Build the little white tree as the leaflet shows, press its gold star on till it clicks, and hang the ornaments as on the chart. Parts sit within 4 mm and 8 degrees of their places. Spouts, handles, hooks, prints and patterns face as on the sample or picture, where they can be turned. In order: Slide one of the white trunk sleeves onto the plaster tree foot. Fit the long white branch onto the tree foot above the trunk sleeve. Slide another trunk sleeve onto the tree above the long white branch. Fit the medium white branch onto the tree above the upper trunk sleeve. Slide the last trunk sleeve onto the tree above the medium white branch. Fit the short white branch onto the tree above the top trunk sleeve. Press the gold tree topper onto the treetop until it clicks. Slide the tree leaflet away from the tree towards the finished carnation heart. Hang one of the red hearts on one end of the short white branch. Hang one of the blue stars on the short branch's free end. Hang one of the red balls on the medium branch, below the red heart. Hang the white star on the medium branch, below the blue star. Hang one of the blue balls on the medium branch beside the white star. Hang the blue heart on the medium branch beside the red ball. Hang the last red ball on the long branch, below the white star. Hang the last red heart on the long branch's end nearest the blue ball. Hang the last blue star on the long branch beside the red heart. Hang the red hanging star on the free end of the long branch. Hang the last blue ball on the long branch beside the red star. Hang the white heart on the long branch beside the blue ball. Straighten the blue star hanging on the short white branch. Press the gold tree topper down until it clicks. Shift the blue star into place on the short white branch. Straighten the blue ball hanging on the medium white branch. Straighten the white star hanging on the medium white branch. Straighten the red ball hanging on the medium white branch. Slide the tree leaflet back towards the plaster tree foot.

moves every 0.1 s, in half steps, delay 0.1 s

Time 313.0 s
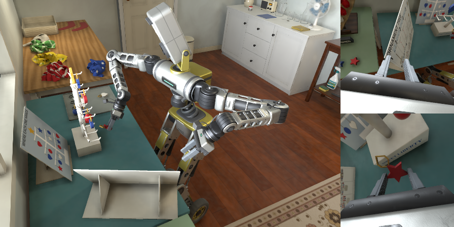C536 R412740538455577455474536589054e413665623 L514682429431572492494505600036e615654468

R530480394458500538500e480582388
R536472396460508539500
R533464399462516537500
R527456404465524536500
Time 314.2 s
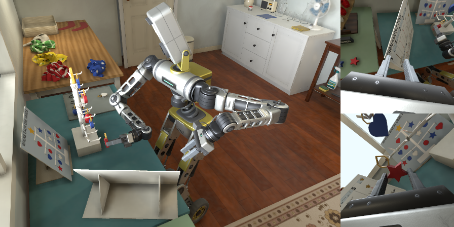C536 R421722488409500458466559573054e426706566 L514682429431572492494505600036e615654468

hold
hold
R495502496
R487502494e502506507
R478504490e504512514
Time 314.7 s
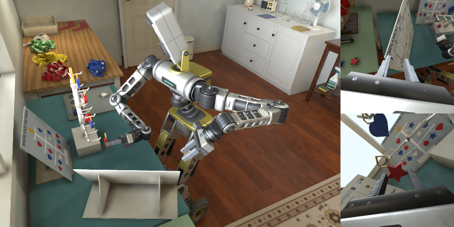C536 R420722488409499458465559573054e426706566 L514682429431572492494505600036e615654468

R472508488
R469510485
R467512484
R471514486
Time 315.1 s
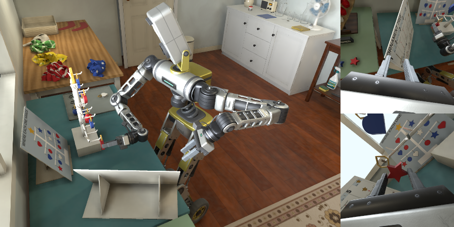C536 R415723485409499458465559573054e426708568 L514682429431572492494505600036e615655468

R476514489
R484514491
R491512495
R496508499
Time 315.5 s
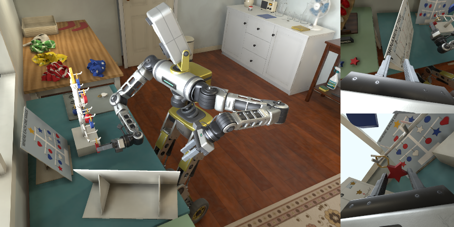C536 R409727483409499458465559573054e426707567 L514682429431572492494505600036e615655468

hold
R500502500
hold
hold
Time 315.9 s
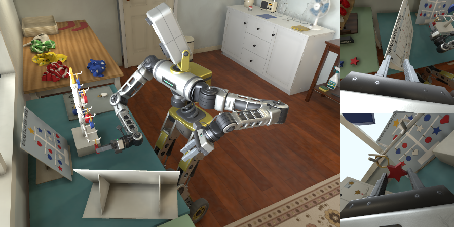C536 R409728483410499457465559573054e426707567 L514682429431572492494505600036e615655468

hold
hold
hold
hold
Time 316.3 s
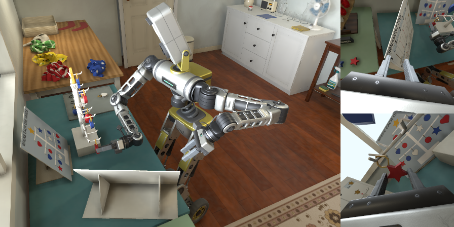C536 R409728483410499457465559573054e426707567 L514682429431572492494505600036e615655468

R500500500500500500511
hold
hold
hold
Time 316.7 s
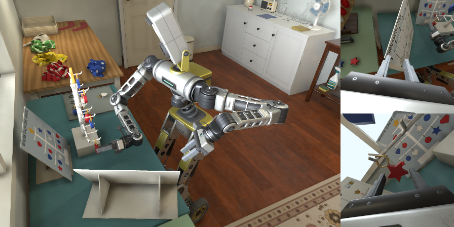C536 R409728483410499457465559573065e426708567 L514682429431572492494505600036e615655468

hold
hold
R504500501
R514500508
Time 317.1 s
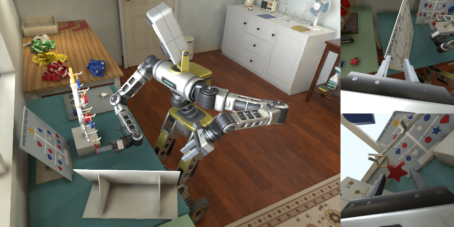C536 R409728483410499457465559573065e426708567 L514682429431572492494505600036e615655468

R526500518
R532504540507500498500
R532506565513498497494
R514510591519498497500
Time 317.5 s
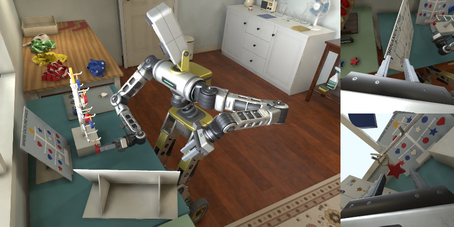C536 R414728487410501457466558574065e426709570 L514682429431572492494505600036e615655468

R494512609521498498500e478490600
R478512616521498498497e478478614
R467512615519498497500e476462614
R460512613518498497500
